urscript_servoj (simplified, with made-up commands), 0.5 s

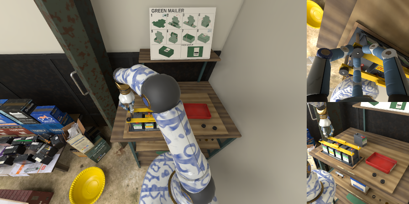R joints -39 30 -6 88 3 63 122, 474 284 990, 0 -1 -100, 0 -100 1, 22, tips 0 -19 145, 16 10 145, -17 8 145. Torso joints 526. Base. Camera 19 149 1549, 67 -3 -74, -4 -100 0
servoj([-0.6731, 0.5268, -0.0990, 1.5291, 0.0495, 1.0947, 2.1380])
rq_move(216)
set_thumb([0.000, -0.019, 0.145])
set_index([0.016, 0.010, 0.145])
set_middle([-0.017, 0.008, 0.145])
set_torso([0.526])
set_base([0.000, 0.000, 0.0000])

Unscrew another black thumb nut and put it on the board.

servoj([-0.4970, 0.5287, 0.1486, 1.5278, -0.0889, 1.0978, 1.0343])
rq_move(243)
set_thumb([0.000, -0.009, 0.140])
set_index([0.001, 0.000, 0.137])
set_middle([-0.001, 0.003, 0.137])
set_base([0.000, 0.000, -0.0001])
